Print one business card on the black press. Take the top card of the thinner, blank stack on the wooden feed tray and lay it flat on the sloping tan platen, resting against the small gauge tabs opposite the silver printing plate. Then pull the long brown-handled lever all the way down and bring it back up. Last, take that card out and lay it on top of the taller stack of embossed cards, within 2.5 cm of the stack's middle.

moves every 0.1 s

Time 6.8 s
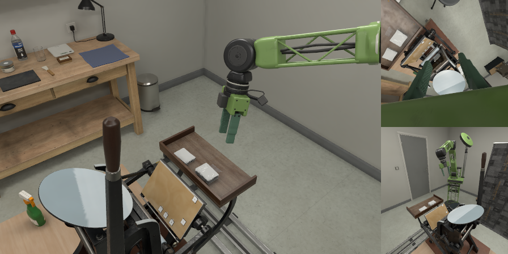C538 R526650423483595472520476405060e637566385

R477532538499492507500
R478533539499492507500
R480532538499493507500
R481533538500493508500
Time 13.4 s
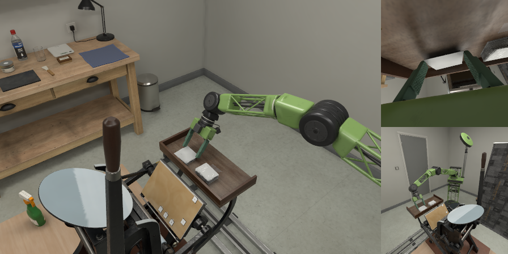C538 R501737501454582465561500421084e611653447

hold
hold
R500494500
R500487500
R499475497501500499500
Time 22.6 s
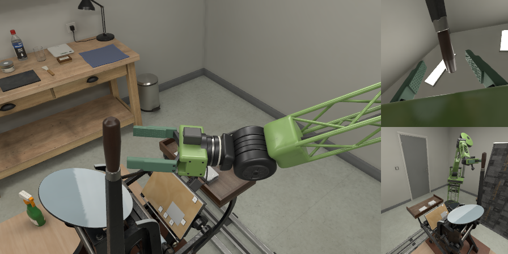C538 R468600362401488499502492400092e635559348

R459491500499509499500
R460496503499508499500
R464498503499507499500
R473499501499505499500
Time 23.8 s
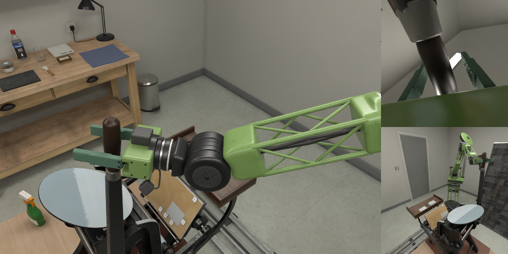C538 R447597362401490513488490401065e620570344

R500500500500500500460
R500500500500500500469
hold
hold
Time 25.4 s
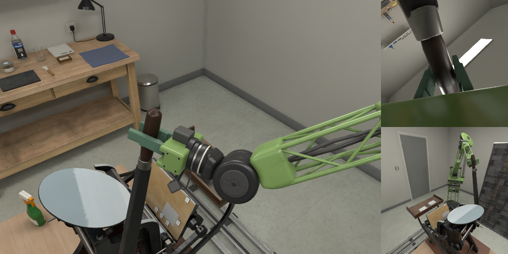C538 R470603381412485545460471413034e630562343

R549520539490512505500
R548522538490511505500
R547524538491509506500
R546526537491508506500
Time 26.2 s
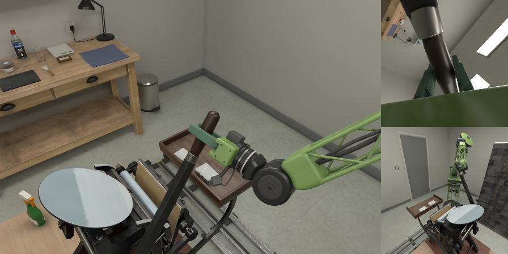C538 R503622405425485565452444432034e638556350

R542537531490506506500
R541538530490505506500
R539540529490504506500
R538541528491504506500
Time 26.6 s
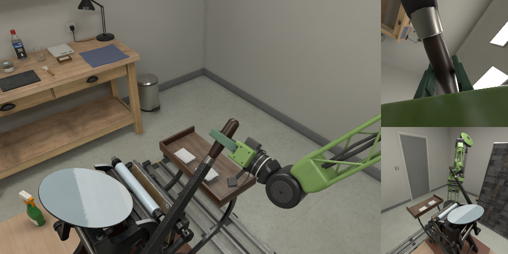C538 R517636416430488570455432443034e638557355

R536543526491503506500
R534544525492503507500
R532545524492502507500
R531546523492502506500
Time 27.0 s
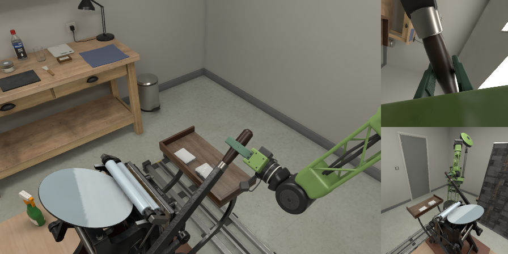C538 R530652426433488573462421452034e633562362

R529546521492502506500
R528548520492502506500
R526549518491502506500
R525550517491502505500
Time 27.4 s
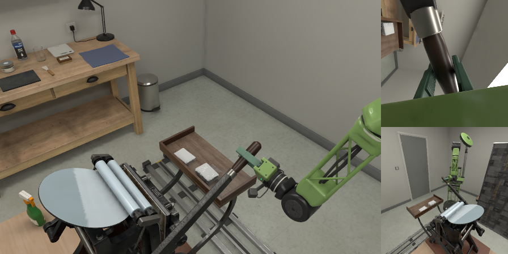C538 R540670433435488575471413461034e625570370

R523551516491502505500
R521552515491502505500
R520553513491502505500
R518554512491502505500
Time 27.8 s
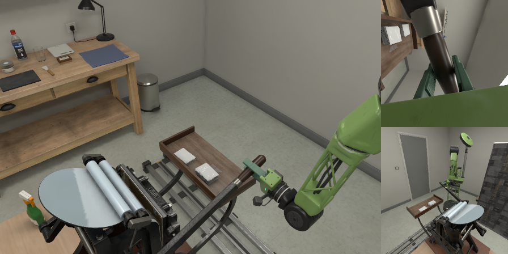C538 R547690439437491577479407471034e615582379

R516554510491502505500
R515555509491501505500
R513556508491501505500
R512555507492501505500
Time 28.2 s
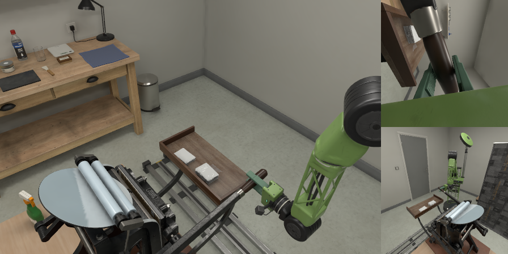C538 R552711443438493578489402482034e604598388

R509550505493501504500
R507545503493501503500
R506537502494501502500
R504529501495500502500
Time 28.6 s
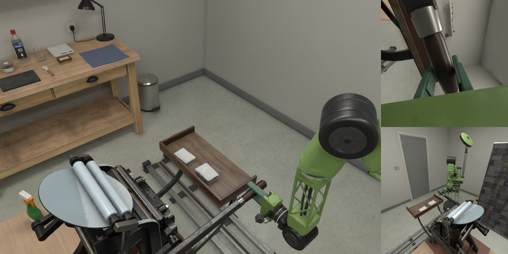C538 R555726444439495579495401490034e596613393

R503520500
R502514500498500500500
R502514500
hold
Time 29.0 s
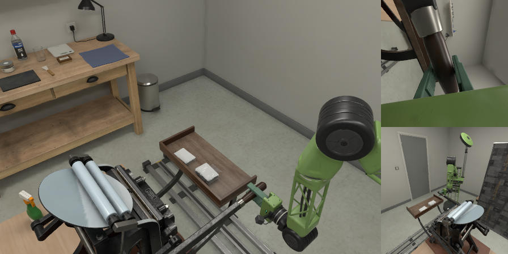C538 R555728444439495579496401490034e594616394

hold
R502510500
R502505499499500499500
R501496499500500497500
R499485498502500496500
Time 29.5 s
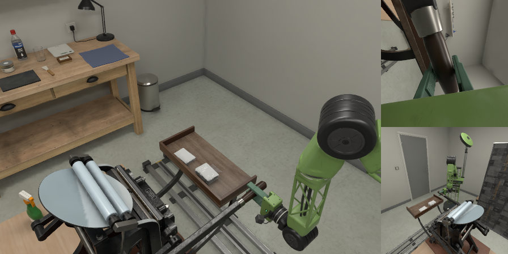C538 R554725444439495579494401489034e595614393

R497471497504500495500
R496463496505500494500
R493456494507500494500
R491452492507500495500
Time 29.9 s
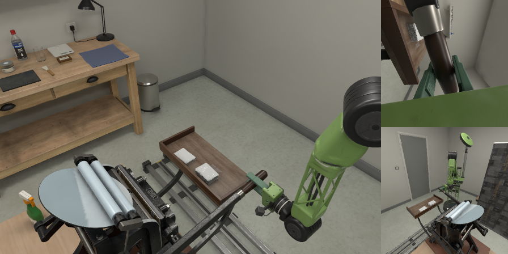C538 R552708442438495579483403481034e604599388

R489450490508499495500
R488450489508499495500
R486451488508499495500
R484451487508499495500
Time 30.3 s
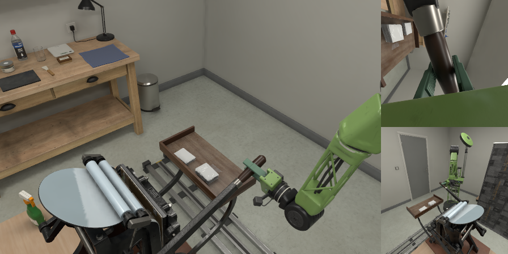C538 R546686438437493577474408470034e615582379

R483452485508499495500
R482453484508499494500
R480455483508499494500
R478456481508498494500
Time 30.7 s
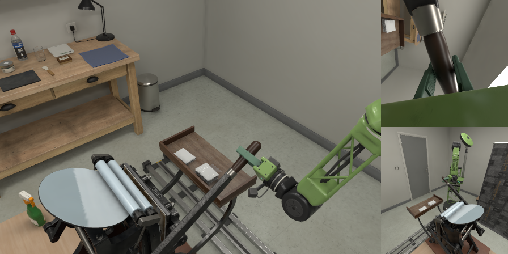C538 R538665431435490575465416459034e626569369

R477457480507498494500
R476458479507498494500
R475460478507498494500
R474462477508498494500
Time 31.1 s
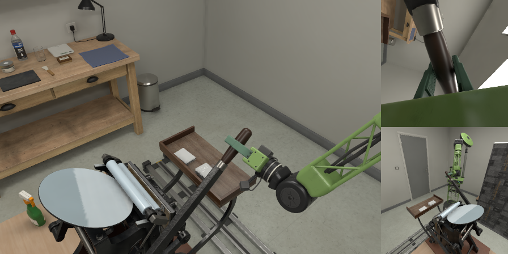C538 R526646423432490573456426449034e635560360

R472463476508498495500
R471465475508497495500
R471468474509495495500
R470469474509494496500
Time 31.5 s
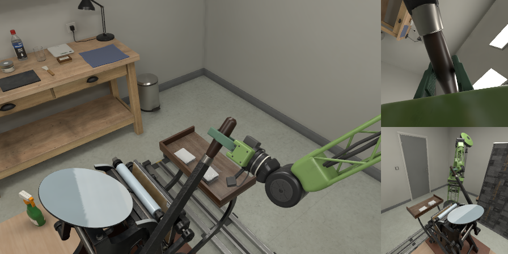C538 R513630412429488569451437440034e639556353

R469471472510493496500
R469473472510493496500
R469475471510492496500
R468477470510492496500
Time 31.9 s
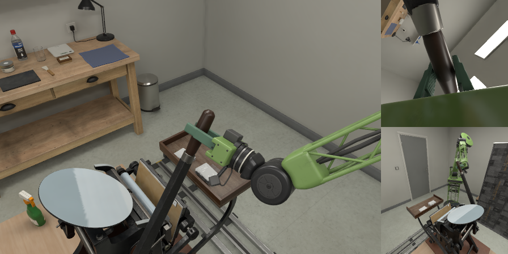C538 R497616400423486562451451428035e639556348

R467479470509492495500
R467481470509492495500
R468483470509491496500
R469485470509489496500
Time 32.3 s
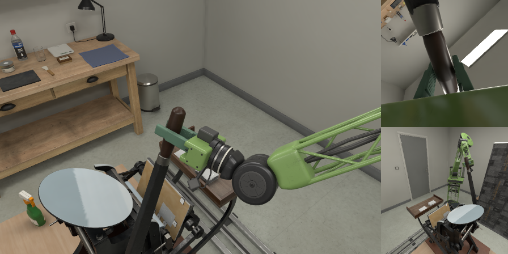C538 R480606386416485552455465417035e635558344

R470488470509486497500
R472490472509484497500
R474492473508484497500
R475494474508483497500
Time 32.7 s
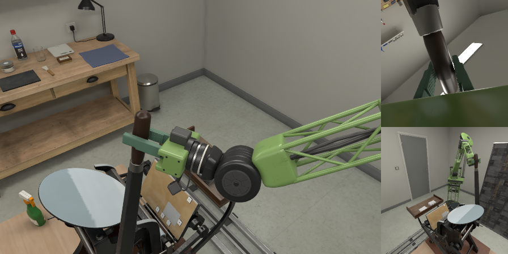C538 R464599371406486531472480406035e630561343

R479496478507484497500
R485498484505486498500
R491500490504489498500
R497501496503492499500
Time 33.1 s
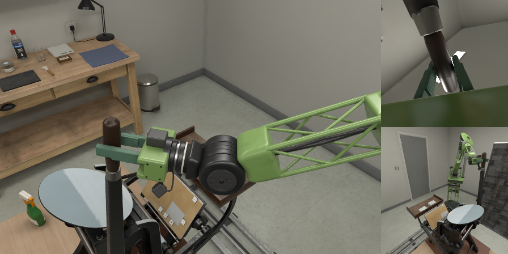C538 R454597362402488513489489401034e625565344

R501502500501495499500
R499501500501496499500
hold
hold
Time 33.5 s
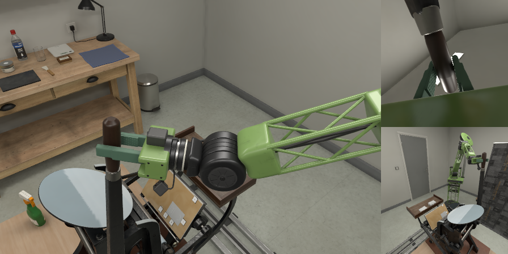C538 R454597361401489510491490401034e625566345

R502501502500497500540
R507502501501497500540
R517503501501496501540
R527502500501494501540
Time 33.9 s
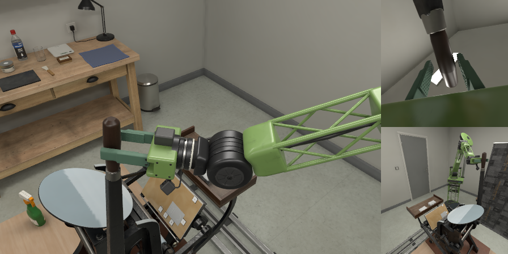C538 R459598362401488507494491401061e627564346

R537506502501492501538
R544512506502490501500
R542521516502490500500
R535530525503492499500
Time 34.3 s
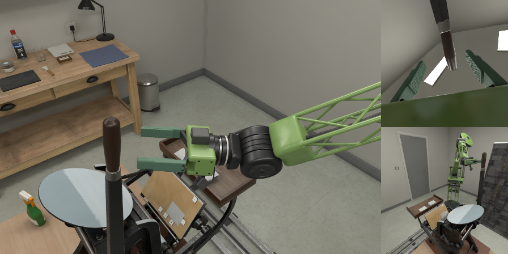C538 R476604366401488494507493400092e638557351

R522536533505496496500
R510539538507500493500
R495539541509504490500
R485538542510508488500
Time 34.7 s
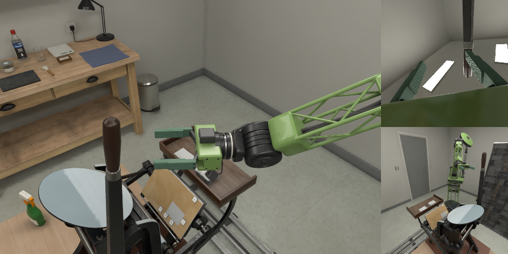C538 R479621382400500495505504400092e637558359

R480536541511509487500
R479534539511509486500
R481532539510509486500
R483533538510509485500
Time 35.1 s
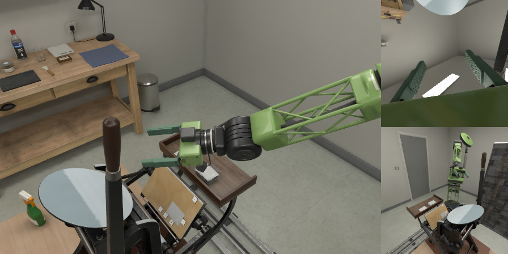C538 R470635399402519509495519402092e630565364

R486534537510508484500
R489535535509507484500
R492535534508506483500
R494535533508505483500
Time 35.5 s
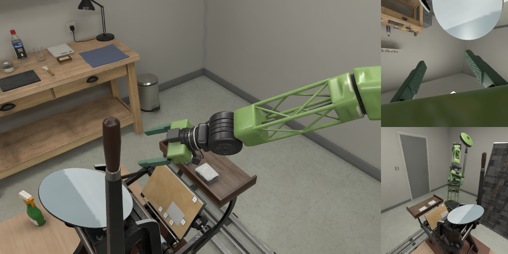C538 R466650414411540521493534406092e622572369

R496535531507504482500
R498536529506503482500
R501534528505502481500
R504534527504501481500
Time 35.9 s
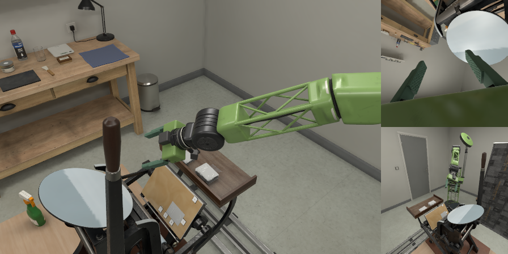C538 R465665426425560529500543410092e615581373

R506534523503500481500
R507533519503499481500
R509532516502497481500
R511531515500496481500
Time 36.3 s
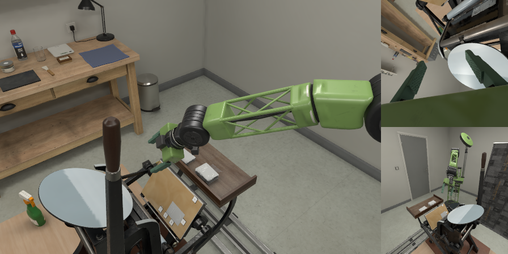C538 R469679434444577529515544411092e608590378

R513529512499496481500
R514528509498495481500
R515526506497494482500
R516524505496493482500
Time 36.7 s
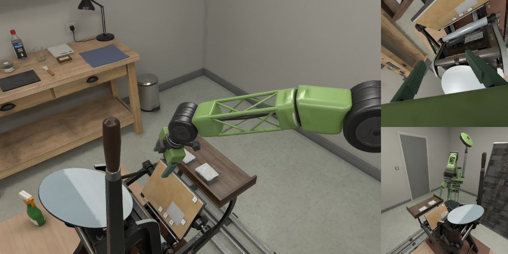C538 R475691438465591522533534412092e602599384

R516522503495492483500
R516521500494492484500
R516522499494492484500
R515526498494491484500
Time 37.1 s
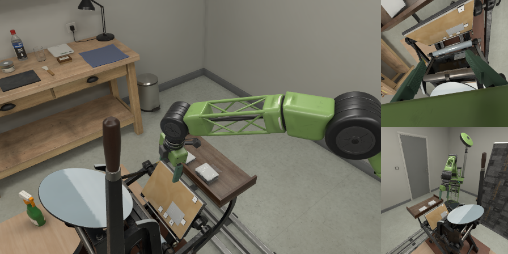C538 R482700438486598511550517415092e596609388

R511535496494492484500
R508543495495493484500
R503551495498495486500
R499554495501497488500
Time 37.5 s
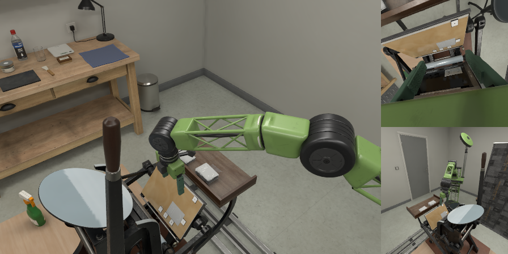C538 R485719436506600506560501420092e587627391

R496555495504498491500
R494554496505499493500
R495550496505500494500
R496545496505500494500
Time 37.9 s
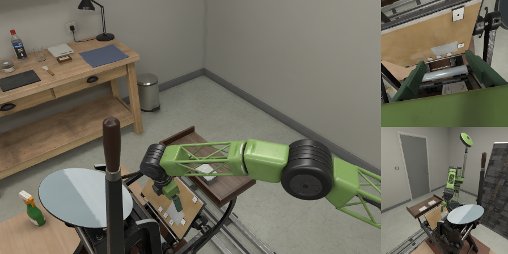C538 R483741434517598512561499420092e578647389

R497534497504500496500
R498523497503500498500
R500511499502500499500
R500506499
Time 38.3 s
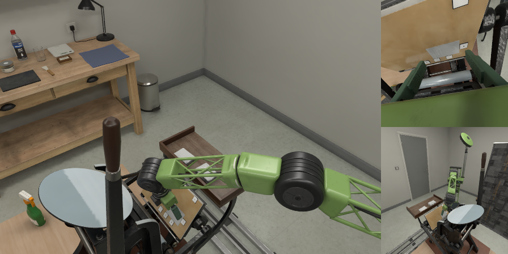C538 R482750433521597516561500421092e575657388

R500502500
R500500500
hold
hold
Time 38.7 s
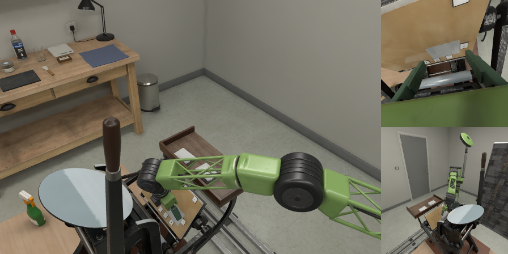C538 R482750433520597516561500421092e574657388

R502503501
R504507503
R506512505
R507514506
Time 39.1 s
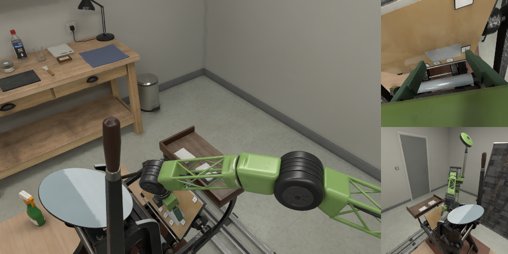C538 R484754435520597516561500421092e575657388

R507511505
R505506503
R504503502
R503503502
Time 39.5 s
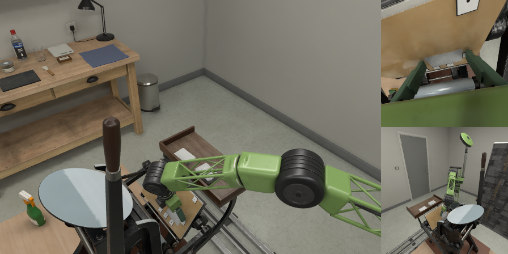C538 R486757436520597516561500421092e576656390

hold
hold
R501502501500500500490
hold
hold
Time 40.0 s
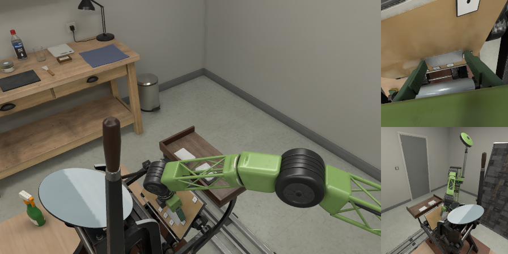C538 R486757436520597516561500421085e576655390

hold
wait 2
R501499502
R501496502
R500490501
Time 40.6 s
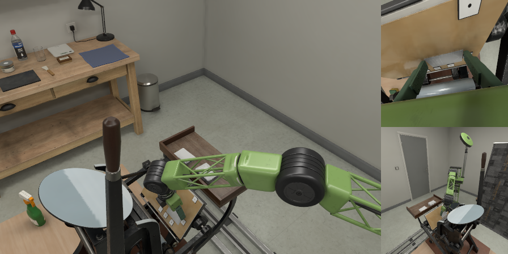C538 R486755436520597516561500421084e576655390

R498485499
R497476499
R498468500
R499459500
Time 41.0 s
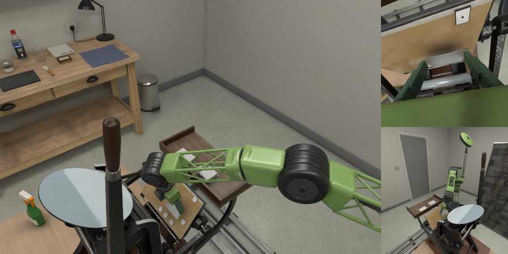C538 R485744436520597516561500421084e577651389

R500455501
R501453503
R505454507
R515461515
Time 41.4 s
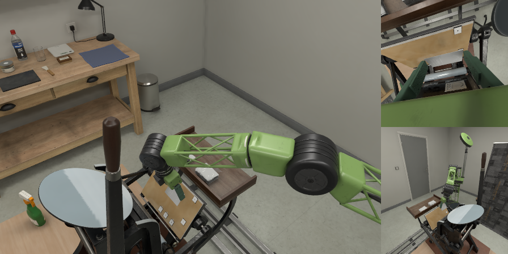C538 R487725438520597516561500421084e580642389

R523471523500501499500
R530484529
R533494531500501500500
R535498533500501500500
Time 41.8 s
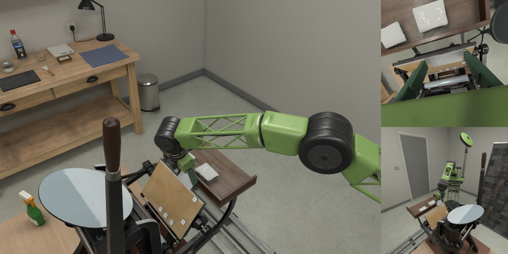C538 R500719451521597516560500420084e588629395

R535499533500501500500
R534501533500501500500
R534501531500501500500
R530500528500501500500
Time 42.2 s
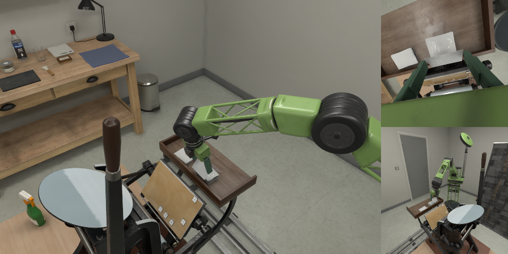C538 R515719464521597515558500419084e597619404

R524501523
R518501517500501499500
R513499512500501500500
R507500507
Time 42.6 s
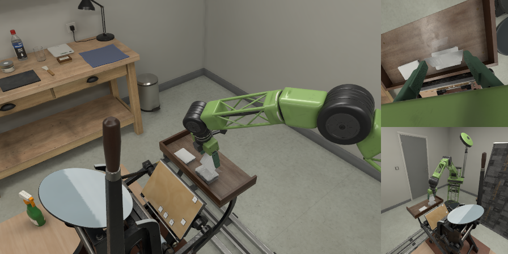C538 R522719471521597515557500418084e602616408

R503500503
R501501501
hold
hold
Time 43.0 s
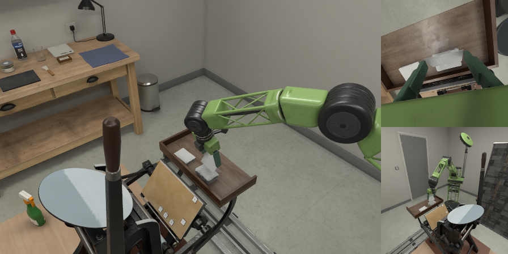C538 R522719472521597515557500418084e602615409

hold
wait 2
R497504498
R493508495
R489514492499499501500
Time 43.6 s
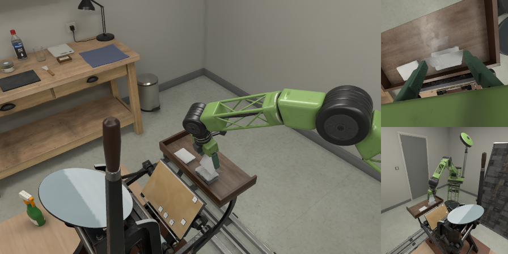C538 R520721470521597515558500418084e601617409

R489516492498499502500
R494513495498499503500
R498509499497500504500
R502504501496500505500
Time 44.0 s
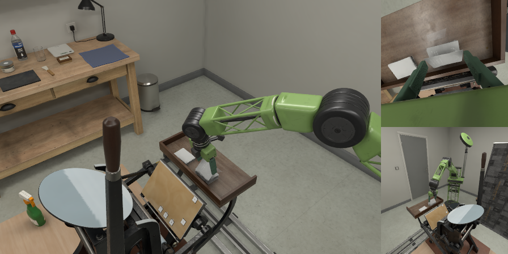C538 R518726469516598511558500419084e600619409

R502503502495500507500
R502502501495500508500
R502501501495500508500
R501501501495500506500
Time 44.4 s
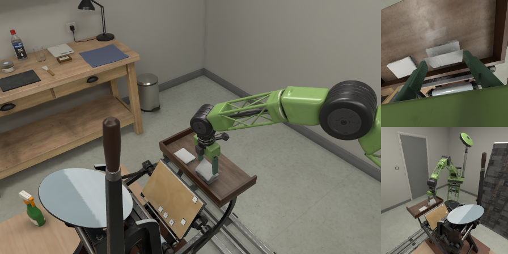C538 R519727469505600504558500419084e604615412

R501501501496500504500
hold
hold
hold
hold
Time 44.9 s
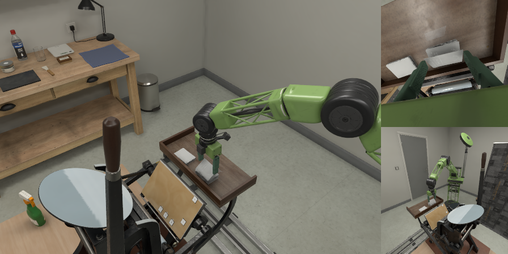C538 R519727469503600502559500419084e606614413

R500500500500500500512
hold
hold
hold
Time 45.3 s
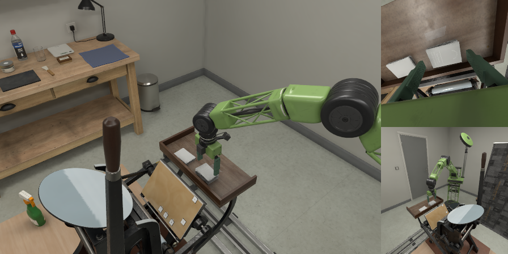C538 R519727469503600502559500419096e606614413

R500500500500500500508
R501496501
R503490502
R506480504
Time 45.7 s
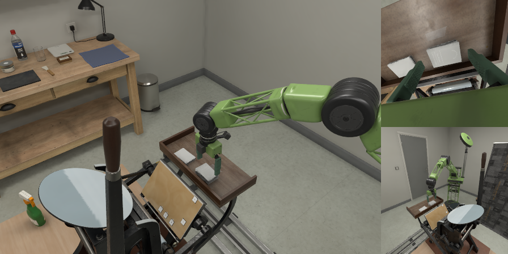C538 R519726470503600502559500419104e606613413

R510472507
R519469514
R527470520
R529473521
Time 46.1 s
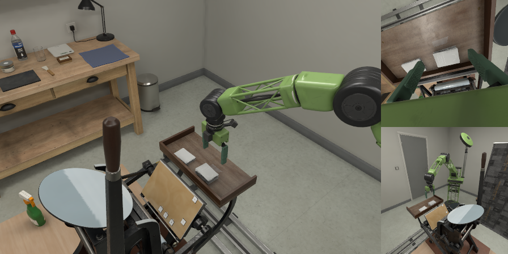C538 R527713475503600502559500419104e614605415

R527477519
R521484515
R515490510
R508494506
